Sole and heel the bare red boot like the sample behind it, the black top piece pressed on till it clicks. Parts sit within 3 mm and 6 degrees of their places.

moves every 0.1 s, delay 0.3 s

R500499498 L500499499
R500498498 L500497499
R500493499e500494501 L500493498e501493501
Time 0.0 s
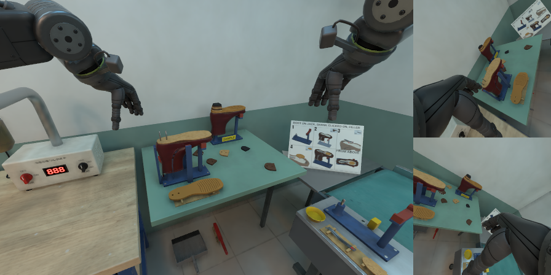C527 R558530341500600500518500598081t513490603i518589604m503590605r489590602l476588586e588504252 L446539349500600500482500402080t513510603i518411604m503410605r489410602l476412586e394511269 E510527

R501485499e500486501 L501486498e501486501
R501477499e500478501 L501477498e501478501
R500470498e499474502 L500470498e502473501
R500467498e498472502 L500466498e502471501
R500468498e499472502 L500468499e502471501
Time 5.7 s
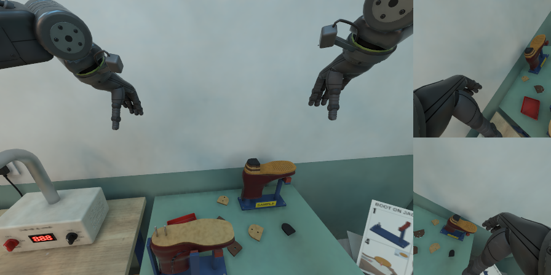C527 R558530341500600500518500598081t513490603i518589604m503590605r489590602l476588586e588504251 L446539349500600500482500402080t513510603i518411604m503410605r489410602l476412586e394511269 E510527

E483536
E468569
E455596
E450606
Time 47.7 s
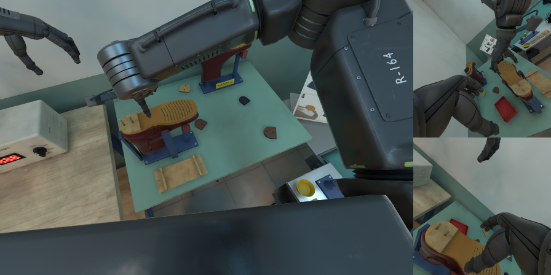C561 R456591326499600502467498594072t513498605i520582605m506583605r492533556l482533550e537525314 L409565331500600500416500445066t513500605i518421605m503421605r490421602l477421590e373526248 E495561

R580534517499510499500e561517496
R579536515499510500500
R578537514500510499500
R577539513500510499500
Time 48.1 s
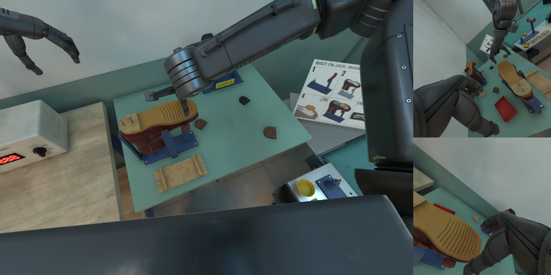C561 R481598333499600501479498598074t513496605i520583605m506583605r492534556l482533550e556523314 L409565331500600500416500445066t513500605i518421605m503421605r490421602l477421590e372526248 E495561

R575541512500509499500
R574543511500509500500e559541476
R573545510500509500500e559551470
R572547509500509500500e556555465
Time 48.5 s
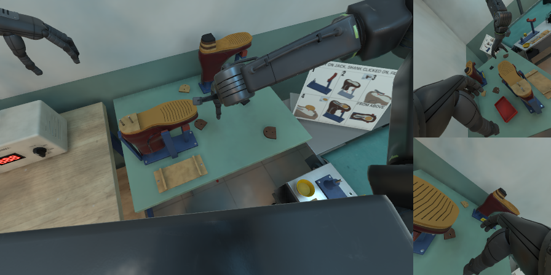C561 R505610339499600501490499599074t513496605i520583605m506583605r492534556l482533550e576531311 L409565331500600500416500445066t513500605i518421605m503421605r490421602l477421590e372526248 E495561

R572549509501508499500e547547464 Le501498502
R572551508501508499500e537539465
R570553507501507499500
R568553506500507499500e524528470
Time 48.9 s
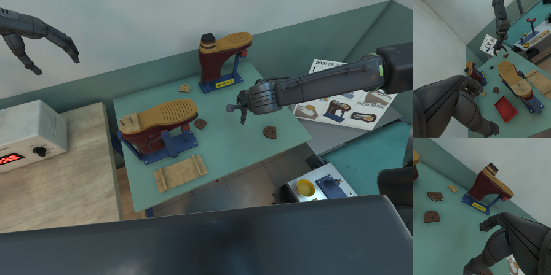C561 R528623343499600500499500600074t513496605i520583605m506583605r492534556l482533550e595545303 L409565331500600500416500445066t513500605i518421605m503421605r490421602l477421590e372526248 E495561

R563550505500506499500e517524476
R556545504500506499500
R543535503
R530525502501503500500
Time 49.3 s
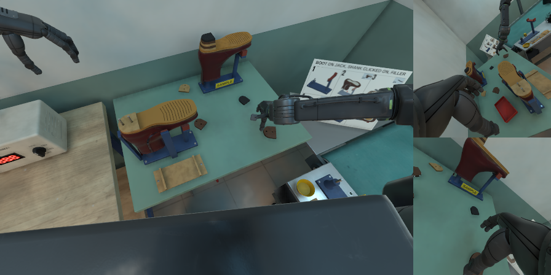C561 R550640347500600501507499600074t513496605i520583605m506583605r492534556l482533550e606556293 L409565331500600500416500445066t513500605i518421605m503421605r490421602l477421590e372526248 E495561

R520516501501502500500
R513511500
R508506500
hold
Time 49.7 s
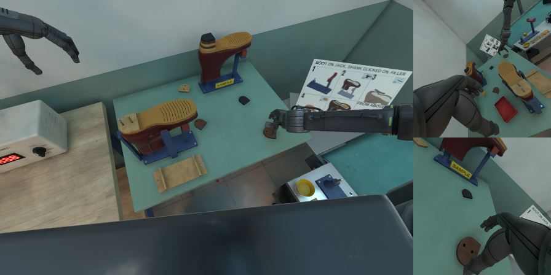C561 R565653348500600501512499599074t513496605i520583605m506583605r492534556l482533550e608562288 L409565331500600500416500445066t513500605i518421605m503421605r490421602l477421590e372526248 E495561

hold
hold
hold
hold
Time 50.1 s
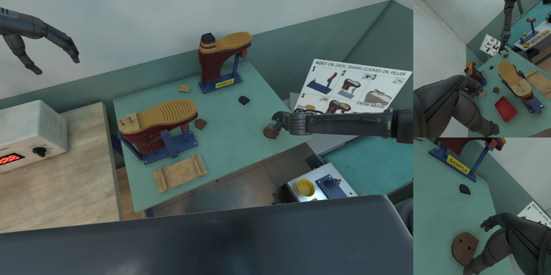C561 R568655349500600501513499599074t513496605i520583605m506583605r492534556l482533550e609563287 L409565331500600500416500445066t513500605i518421605m503421605r490421602l477421590e372526248 E495561

hold
R499499499
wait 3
R498508499
R497516499500499500500
R497523499
R497525499501498501500
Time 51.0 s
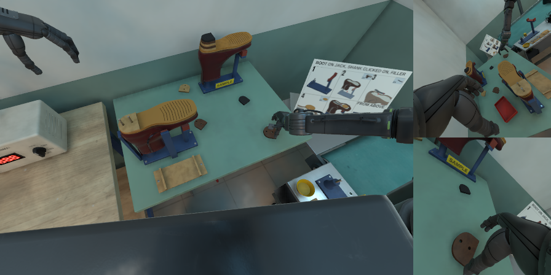C561 R568655349501600501513499599074t513496605i520583605m506583605r492534556l482533550e609563287 L409565331500600500416500445066t513500605i518421605m503421605r490421602l477421590e372526248 E495561

R498521499
R499515498
R500509498500500500500
hold
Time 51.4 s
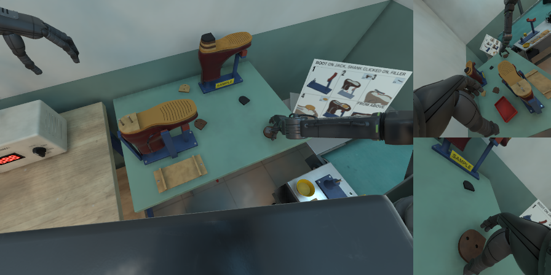C561 R567663349500600501512499599074t513496605i520583605m506583605r492534556l482533550e607566289 L409565331500600500416500445066t513500605i518421605m503421605r490421602l477421590e372526248 E495561

hold
hold
Rt500500499
Rm499500501
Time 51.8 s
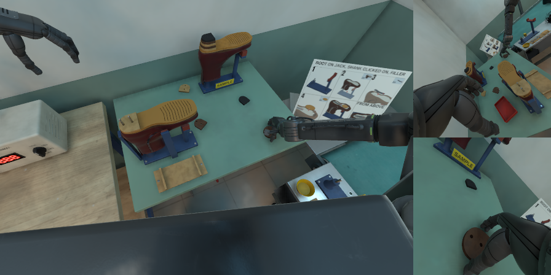C561 R567665349500600502512498599075t512496605i520583605m506583605r492534556l482533550e606569290 L409565331500600500416500445066t513500605i518421605m503421605r490421602l477421590e372526248 E495561

Rt500502500i500497500m500496501
R501501498t500507500i500495500m500494500
R501500499i500495500
R501499499i500495500
Rt500508501i500495500m500494501
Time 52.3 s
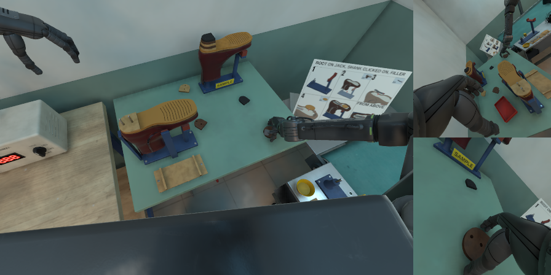C561 R567665349500600502512498599075t512495604i520582605m505583605r492534556l482533550e606569290 L409565331500600500416500445066t513500605i518421605m503421605r490421602l477421590e372526249 E495561

Rt500507500i500495500m500495500
Rt500507500i500495500m500495500
Rt500501500i500499500m500495500
Rt500505500i500498500m500498500
